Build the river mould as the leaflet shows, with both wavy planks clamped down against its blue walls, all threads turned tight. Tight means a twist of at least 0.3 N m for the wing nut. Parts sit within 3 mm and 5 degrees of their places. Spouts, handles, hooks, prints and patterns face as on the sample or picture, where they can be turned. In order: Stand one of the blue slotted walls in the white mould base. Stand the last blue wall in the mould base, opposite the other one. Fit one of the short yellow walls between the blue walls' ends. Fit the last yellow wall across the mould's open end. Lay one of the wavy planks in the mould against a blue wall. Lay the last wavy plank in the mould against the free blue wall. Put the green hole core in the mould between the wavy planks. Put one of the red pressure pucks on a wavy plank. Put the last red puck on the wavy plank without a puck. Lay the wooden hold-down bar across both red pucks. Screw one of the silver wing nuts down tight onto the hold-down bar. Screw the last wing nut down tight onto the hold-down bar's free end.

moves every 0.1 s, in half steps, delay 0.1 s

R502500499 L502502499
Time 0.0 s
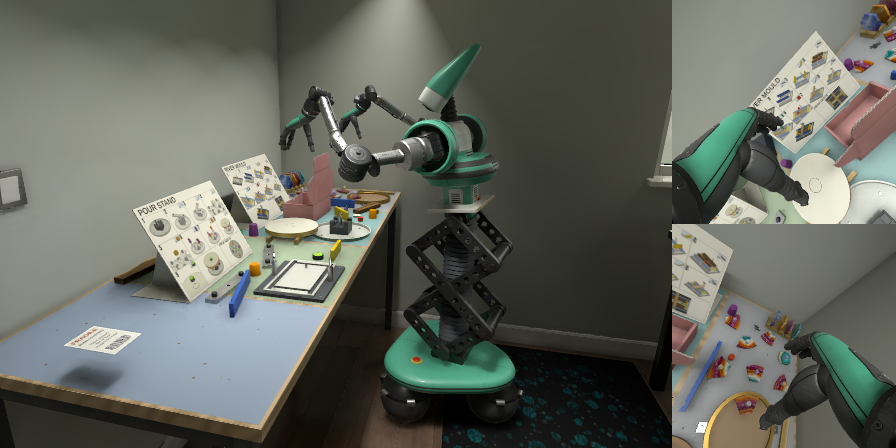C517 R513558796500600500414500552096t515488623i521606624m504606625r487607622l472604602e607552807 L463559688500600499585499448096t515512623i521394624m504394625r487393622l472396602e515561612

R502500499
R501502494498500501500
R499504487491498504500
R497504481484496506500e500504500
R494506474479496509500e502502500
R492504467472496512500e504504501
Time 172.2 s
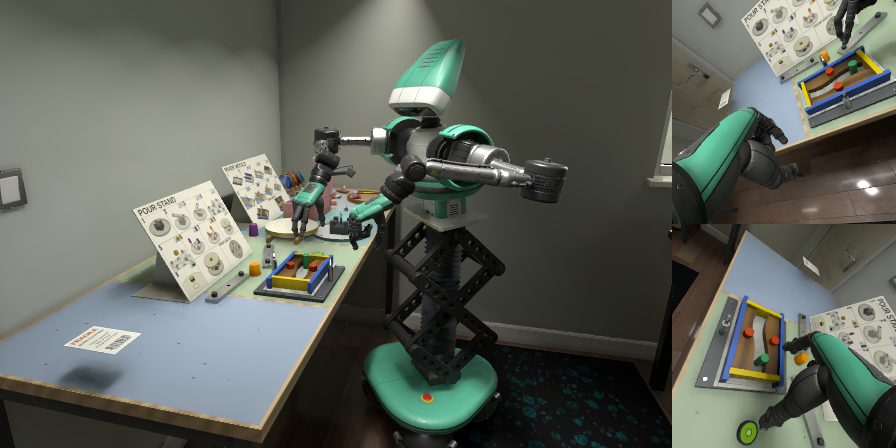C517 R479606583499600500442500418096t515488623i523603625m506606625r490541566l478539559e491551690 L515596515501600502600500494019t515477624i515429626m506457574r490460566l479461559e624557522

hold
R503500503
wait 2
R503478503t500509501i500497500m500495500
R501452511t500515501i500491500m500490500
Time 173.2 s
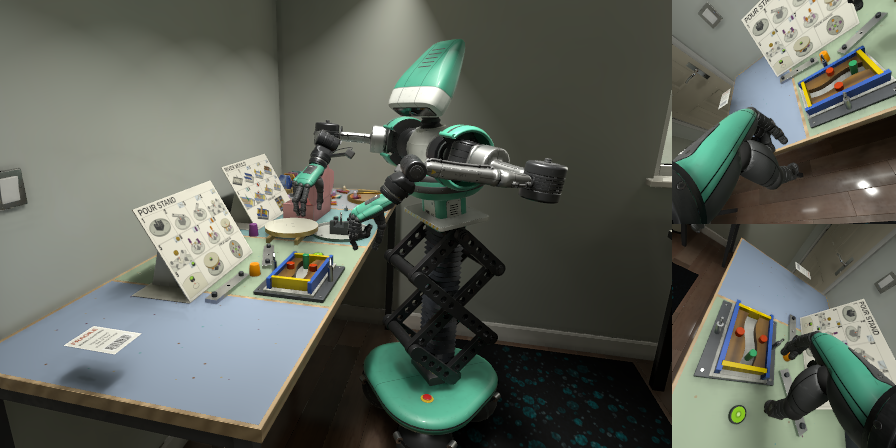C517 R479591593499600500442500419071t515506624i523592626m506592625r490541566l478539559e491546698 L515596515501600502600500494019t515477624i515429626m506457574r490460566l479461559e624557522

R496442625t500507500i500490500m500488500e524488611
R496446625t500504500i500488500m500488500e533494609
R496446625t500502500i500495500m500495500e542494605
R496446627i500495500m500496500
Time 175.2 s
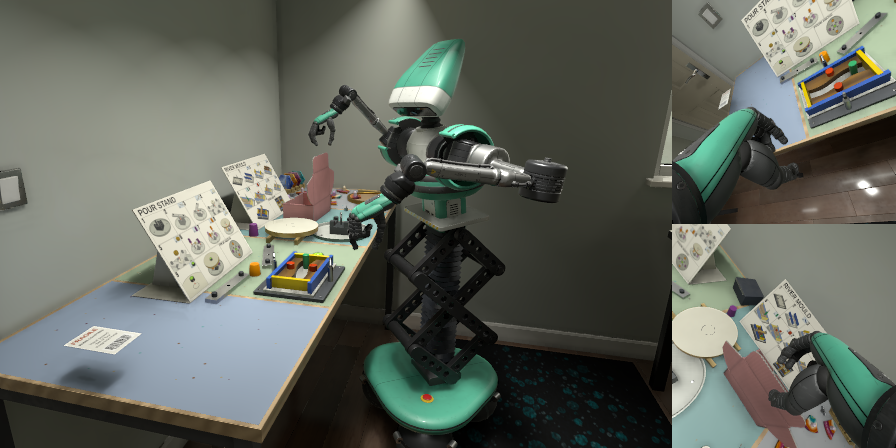C517 R485557724500600499400500492040t515519624i524574625m506574625r490540566l479539559e564560769 L515596515501600502600500494019t515477624i515429626m506457574r490460566l479461559e624557522

R535516634502554499500e558516490
R535518634502554499500e552510490
R535518634502554499500e543502492
R535518634502554499500e534500494
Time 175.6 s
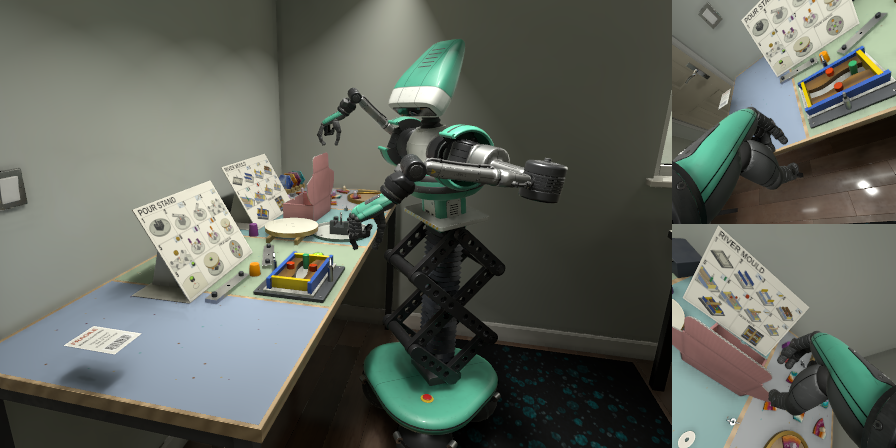C517 R492561751501600499404501529040t515519624i524574625m506574625r490540566l479539559e580565766 L515596515501600502600500494019t515477624i515429626m506457574r490460566l479461559e624557522

R535516634502554500500e526498494
R535518634502554500500
R535518634502554499500
R535518634502552499500
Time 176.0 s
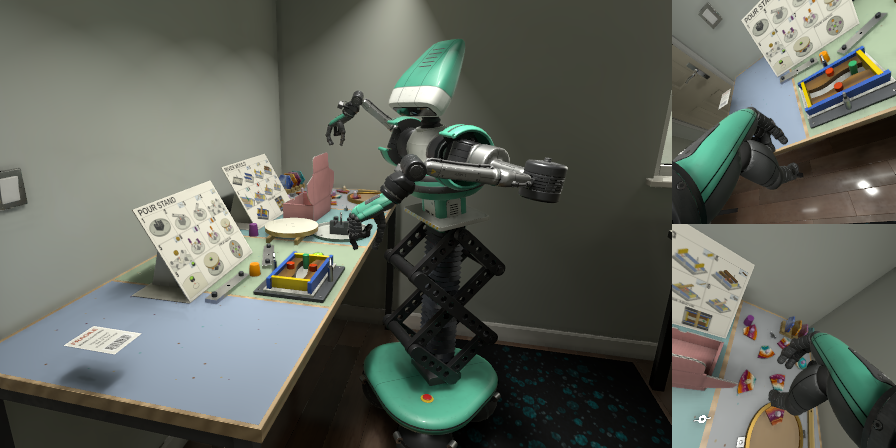C517 R499564778500600499422501563040t515519624i523574625m506574625r490540566l479539559e589566764 L515596515501600502600500494019t515477624i515429626m506457574r490460566l479461559e624557522

R535518634502552500500e495480505
R535518634502554500500e484484508
R535518634502554499500
R537522633502554499500
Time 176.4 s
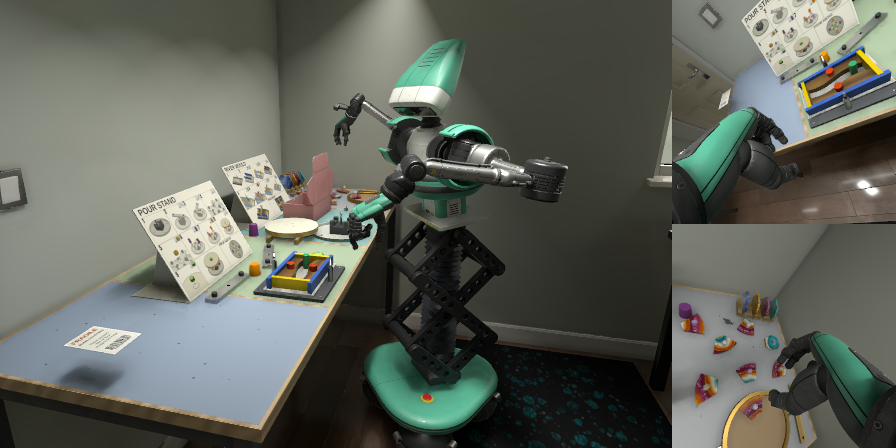C517 R505567805500600499450501587040t515519624i523574625m506574625r490540566l479539559e590564763 L515596515501600502600500494019t515477624i515429626m506457574r490460566l479461559e624556522

R543534626502554499500
R552552614502554499500
R561574593502554499500
R569592572502554500500e500516498
